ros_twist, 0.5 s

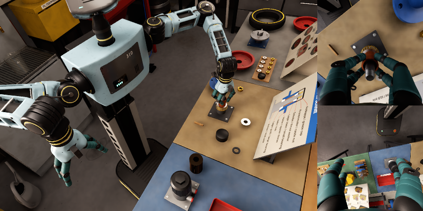R 318 -352 394, 0 0 -100, 0 100 0, 112, tips 19 -66 131, 19 66 131, -19 66 131, -19 -66 131. L 397 328 103, 0 0 -100, 33 94 0, 17, tips 19 16 130, 19 -17 130, -19 -17 130, -19 17 130. Base. Camera 736 -374 951, -51 42 -75, 74 66 -13

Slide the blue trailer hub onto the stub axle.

right_twist: {linear: {x: 0.000, y: 0.000, z: 0.000}, angular: {x: 0.00, y: 0.00, z: 0.00}}
right_gripper: {position: 0.112}
right_thumb: {thumb_x: 0.000, thumb_y: 0.000, thumb_z: 0.000}
right_index: {index_x: 0.000, index_y: 0.000, index_z: 0.000}
right_middle: {middle_x: 0.000, middle_y: 0.000, middle_z: 0.000}
right_ring: {ring_x: 0.000, ring_y: 0.000, ring_z: 0.000}
left_twist: {linear: {x: 0.000, y: 0.001, z: 0.141}, angular: {x: 0.00, y: 0.00, z: 0.00}}
left_gripper: {position: 0.087}
left_thumb: {thumb_x: 0.000, thumb_y: 0.068, thumb_z: 0.004}
left_index: {index_x: 0.000, index_y: -0.070, index_z: 0.003}
left_middle: {middle_x: 0.000, middle_y: -0.070, middle_z: 0.003}
left_ring: {ring_x: 0.000, ring_y: 0.067, ring_z: 0.004}
cmd_vel: {linear: {x: 0.000, y: 0.000}, angular: {z: 0.000}}
